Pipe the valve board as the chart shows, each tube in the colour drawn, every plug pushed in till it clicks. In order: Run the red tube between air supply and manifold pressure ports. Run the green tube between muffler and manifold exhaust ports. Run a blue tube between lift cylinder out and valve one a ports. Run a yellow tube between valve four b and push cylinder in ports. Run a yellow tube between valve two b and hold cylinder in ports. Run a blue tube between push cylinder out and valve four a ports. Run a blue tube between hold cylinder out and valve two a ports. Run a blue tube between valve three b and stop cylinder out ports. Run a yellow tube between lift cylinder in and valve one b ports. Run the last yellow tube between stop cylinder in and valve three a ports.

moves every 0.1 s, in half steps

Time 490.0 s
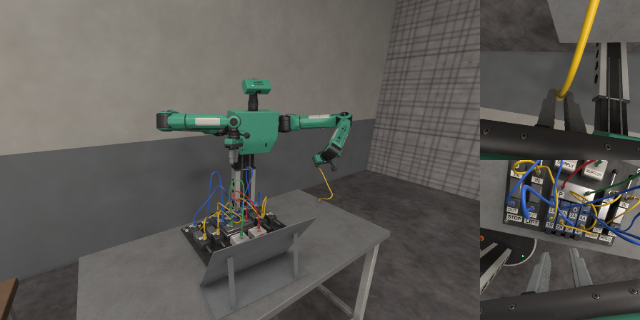C516 R492590538499600490446491416027e400538554 L623612599481567572404502472013e676542636

L500426527497486499500
L501428523497486499500
L497432518499488498500
L493436511499488498500
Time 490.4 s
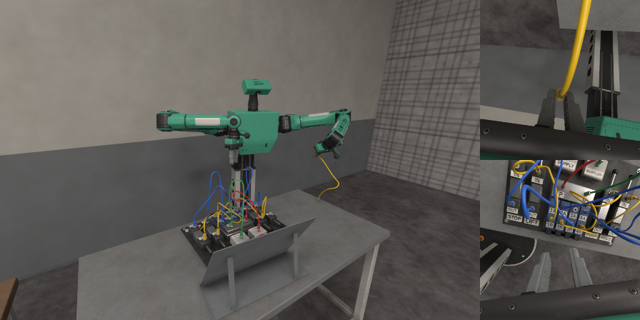C516 R492590538499600490446491416027e400538554 L623596604474568568407503463013e679537647

L490442503497488499500e498476515
L489448499497490499500
L487452498497490499500
L484454495497488499500
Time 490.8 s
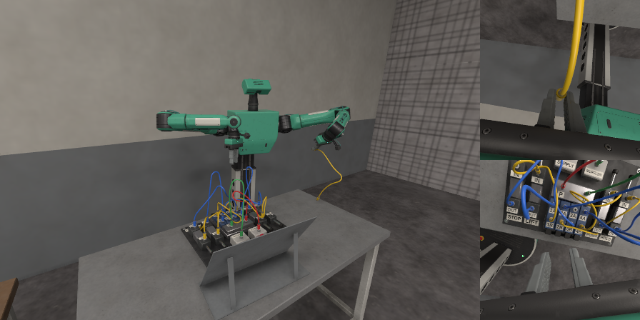C516 R492590538499600490446491416027e400538554 L621585604470570565411503455013e679533650

L482454491497488499500
L479456486497486499500
L472462477497484497500
L465466467495482497500
